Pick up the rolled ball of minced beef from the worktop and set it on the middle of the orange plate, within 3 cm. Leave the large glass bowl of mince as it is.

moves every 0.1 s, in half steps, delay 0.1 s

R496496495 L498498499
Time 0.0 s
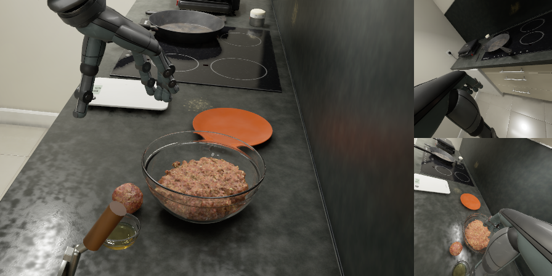C530 R472587427500600500574500567114t518487647i525624648m505625649r485625645l467623622e427499334 L340597650500600500426500433114t518513647i525376648m505376649r485375645l467377622e254584597

hold
Ri501500500r500488501l500497501
Ri502500500m502500500r500451492l502474508
Ri503500500r502430465l507437495
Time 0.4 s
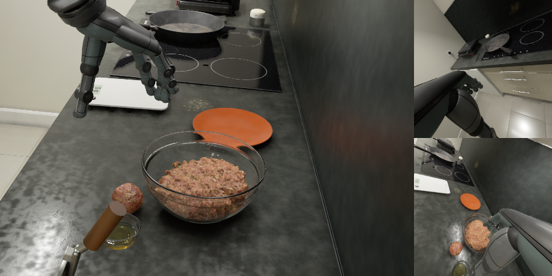C530 R472588427500600500574500567114t518487647i526624649m505625649r485617645l467620624e427499334 L340597650500600500426500433114t518513647i525376648m505376649r485375645l467377622e254584597

Rm502500500r503441437l509428462
Rr503472444l506453446
Rm501500500l502487457
Rl499502481
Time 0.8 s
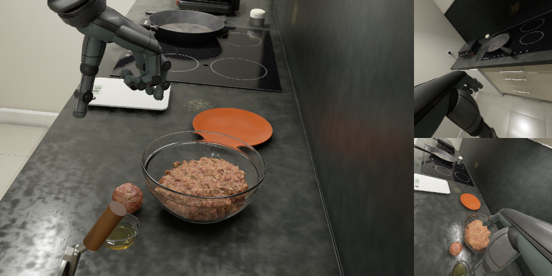C530 R472587427500600500574500567114t518487647i528624648m507625649r488548583l475544583e427500334 L340597650500600500426500433114t518513647i525376648m505376649r485375645l467377622e254584597

Ri500499500r500500498l500501493
R492502494500498497500t500503501i500494501m500496500l501501497
R489512494499494492500t500507501i500491501m500493500l501500498
R487526497497490485500t500510501i500489500m500490500
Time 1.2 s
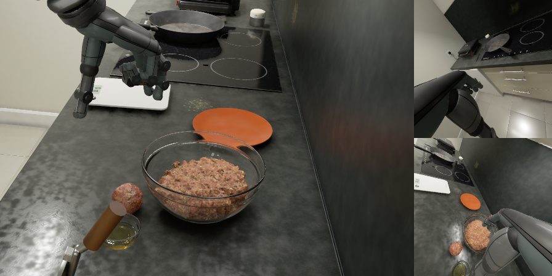C530 R472588427500600500574500568114t518489647i528620649m508622649r488547579l475546572e427500334 L340597650500600500426500433114t518513647i525376648m505376649r485375645l467377622e254584597

R484536501496488479500t500511500i500489500m500489500
R484544505494486475500t500510500i500490500m500489500
R484550508492486474500t500510500i500490500m500489500
R485552513491486473500t500510500i500496500m500490500
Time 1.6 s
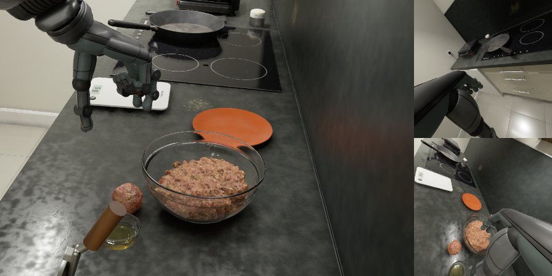C530 R470595427513599497568493573084t518504648i528604649m507607649r488547579l475546571e426528326 L340597649500600500426500433114t518513647i525376648m505376649r485375645l467377622e254584597

R484554518488486473500t500504500i500496500m500495500
R482556519486486472500t500504500m500496500
R481558521486486472500
R480560522486488469500t499500500m500499500
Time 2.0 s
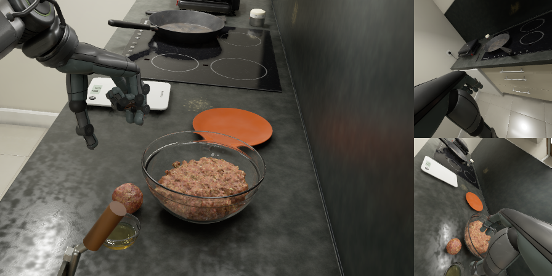C530 R469603430527596492561489578073t518509648i528601649m507601649r488547579l475546571e424553328 L340597650500600500426500433114t518513647i525376648m505376649r485375645l467377622e254584597

R479560524485488471500t500501500m500499500
R480560525483488469500t500510500i500495500m500495500r500501498l500500498
R478558526483490469500t501500500i500501500m500499500r500501500l501500500
R476558524483490469500t500499500i500501500m500501500l500500501
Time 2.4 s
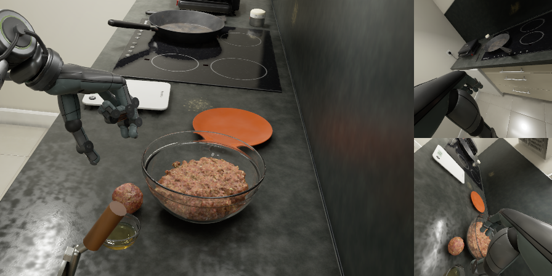C530 R467614434545588486553487584064t518515648i528598649m507597649r488548578l475546570e412593340 L340597650500600500426500433114t518513647i525376648m505376649r485375645l467377622e254584597

R473558525482490468500r500500501l500500501
R470556525481492470500
R466552527481492470500
R462548526481494470500
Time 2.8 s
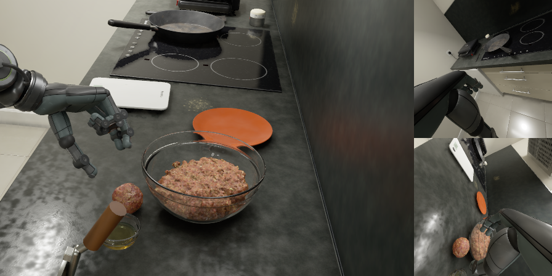C530 R464622438559578480546487588071t518511648i528600649m507600649r488548579l474546571e392618355 L340597650500600500426500433114t518513647i525376648m505376649r485375645l467377622e254584597

R460544525481494470500
R463538522482494474500
R466530517486496479500
R477518510
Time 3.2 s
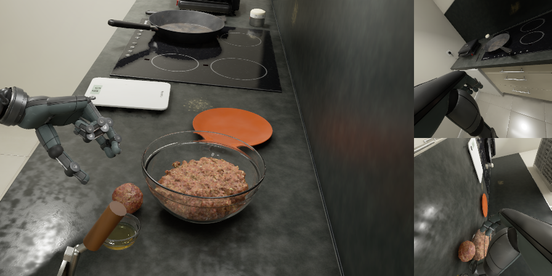C530 R459628442570567475542490590071t518511648i528600649m507600649r488548579l474546571e373629367 L339597650500600500426500433114t518513647i525376648m505376649r485375645l467377622e254584597

R486508505495498494500
hold
R500502497
hold
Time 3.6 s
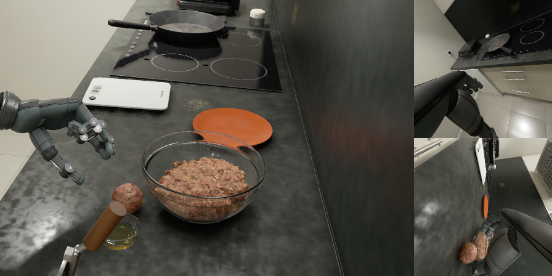C530 R457629443573563474541491591071t518511648i528600649m507600649r488548579l474546571e363633374 L339597650500600500426500433114t518513647i525376648m505376649r485375645l467377622e254584597

hold
R515512494
R533526490
R554544483502502501500
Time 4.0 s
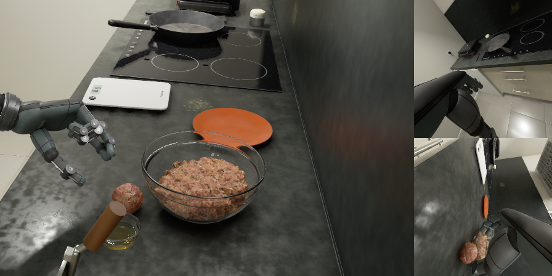C530 R459631443573563474541491591071t518511648i528600649m507600649r488548579l474546571e364633372 L339597650500600500426500433114t518513647i525376648m505376649r485375645l467377622e254584597

R566552478
R565552475
R560548475
R546536480
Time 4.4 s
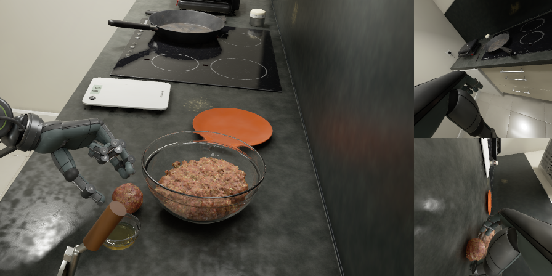C530 R468638440572564473542491591071t518511648i528600649m507600649r488548579l474546571e370630367 L340597650500600500426500433114t518513647i525376648m505376649r485375645l467377622e254584597

R532526485
R517514491
R508506493
hold
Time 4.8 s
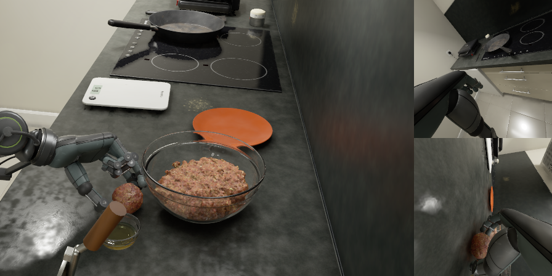C530 R473643438572564473541491591071t518511648i528600649m507600649r488548579l474546571e374628363 L340597650500600500426500433114t518513647i525376648m505376649r485375645l467377622e254584597

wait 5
R498498496
hold
hold
Rt500503500i500497500m500496500
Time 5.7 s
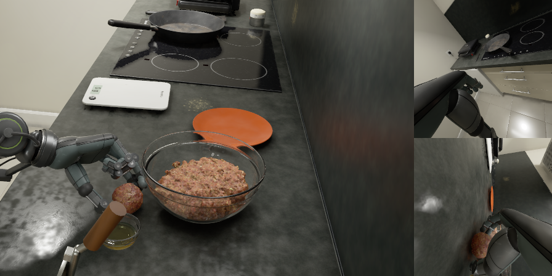C530 R473643437572564473541491591071t518511648i528600649m507600649r488548579l474546571e374627362 L340597650500600500426500433114t518513647i525376648m505376649r485375645l467377622e254584597

Rt500507500i500494500m500493500
Rt500510500i500491500m500490500
Rt500511500i500490500m500495500
Rt500503500i500495500m500495500
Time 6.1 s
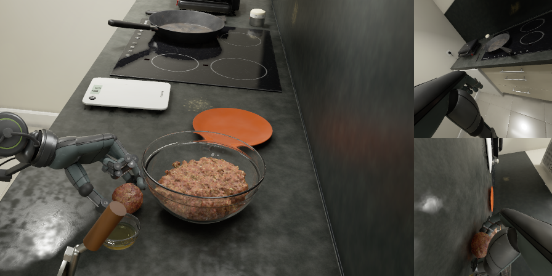C530 R473643437572564473541491591055t518519648i528593649m507592649r488548579l474546571e374627362 L340597650500600500426500433114t518513647i525376648m505376649r485375645l467377622e254584597

Rt500503500i500495500m500495500
Rt500500499i500498500m500499500
Rt500506499i500496499m500498499r500500498l501500498
R498496506t500507499i500496499m500498499r500500496l501500497
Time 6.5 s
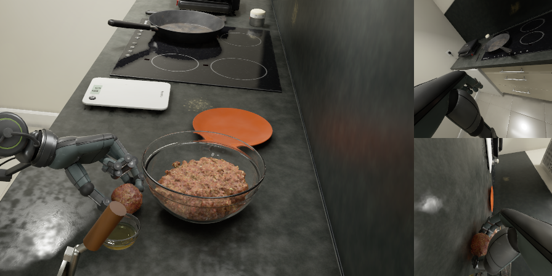C530 R473643437572564473541491591050t518521648i528588650m507589649r488548579l474546571e374627362 L340597650500600500426500433114t518513647i525376648m505376649r485375645l467377622e254584597

R494488521
R490478543501500498500r500500496l501500497
R485468565i500497500m500498500r500500497l500501497
R485462587503498500500r500501497
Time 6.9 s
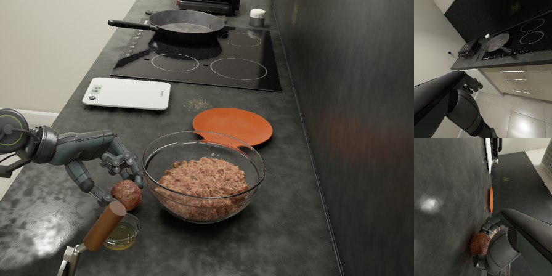C530 R472642440572564474541491591045t518524648i528587649m507588649r488548575l475547568e374629366 L340597650500600500426500433114t518513647i525376648m505376649r485375645l467377622e254584597

R489458608t500504500m500498500r500501497l500501498
R504458622i499497500m500497500l500501498
R525464628t500505500r500501498
R546472627t500504500r500501500
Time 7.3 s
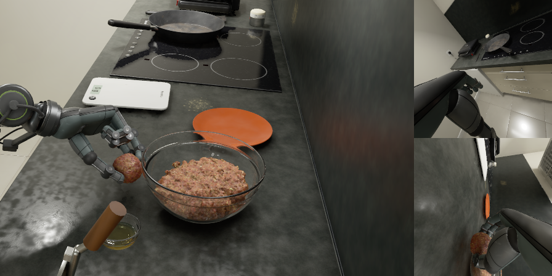C530 R471636456573564475541490591043t518525648i528585649m507587649r488549571l474548564e374634385 L339597650500600500426500433114t518513647i525376648m505376649r485375645l467377622e254584597

R563480620i500497500l501500501
R578486614t500503500r500500502l501499502
R590490606m500498500r500499503l501499503
R597492601501500498500r500499503
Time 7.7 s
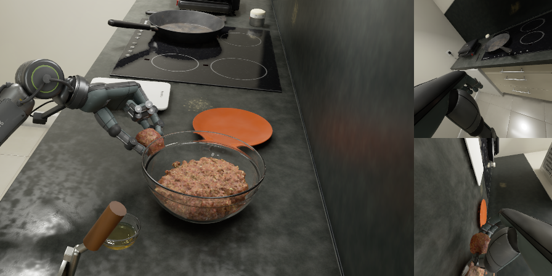C530 R481632476572564474541490591041t518526648i528584650m507586649r489549571l475548565e384634407 L340597650500600500426500433114t518513647i525376648m505376649r485375645l467377622e254584597

R602492597i500497499r500499503l500500502
R603492595l500500502
R605492597r499500502
R602492597t500503499i500498500
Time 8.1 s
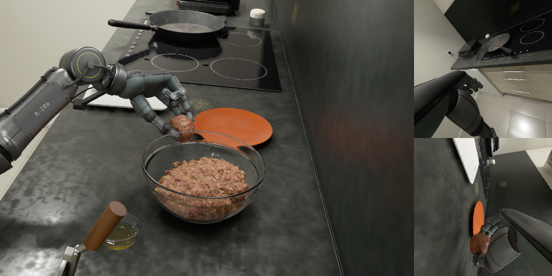C530 R499631494572564474541490591041t518525649i528583649m507585649r489548575l475547568e402625424 L339597650500600500426500433114t518513647i525376648m505376649r485375645l467377622e254584597

R602494597500500500500r500500501l500499501
R596496592r500500501
R587498583t500502500
R573500569
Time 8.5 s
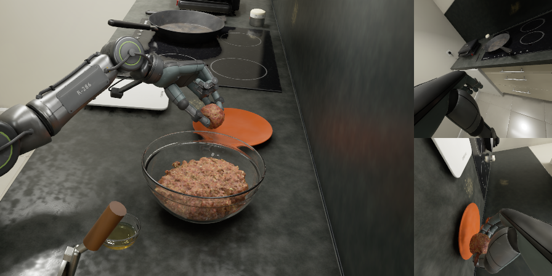C530 R516631510572564473542491590040t518526648i529583649m507585649r488548577l474546569e415613438 L340597650500600500426500433114t518513647i525376648m505376649r485375645l467377622e254584597

R558500553
R541500535l501500501
Rr500500501
hold
